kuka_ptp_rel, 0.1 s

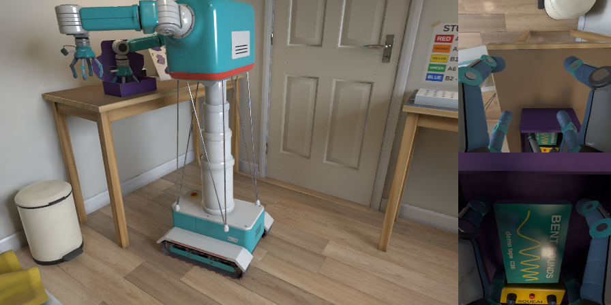R joints 79 7 -72 51 -105 83 -66, 518 11 817, 1 -2 -100, 57 -82 2, 121, tips 0 -69 122, 66 0 123, 0 66 124, -66 0 124. L joints 78 52 -70 87 -92 88 85, 522 235 923, 1 0 -100, 83 56 1, 90, tips 0 51 123, 51 0 123, 0 -52 123, -52 0 123. Torso joints 426. Base. Camera -653 1260 1133, 39 -84 -38, -91 -42 0

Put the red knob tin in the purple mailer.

R: PTP_REL {A1 0.31, A2 0.28, A3 0.17, A4 0.49, A5 0.20, A6 0.39, A7 0.22}
R: GRIP(119.2)
L: GRIP(90.2)
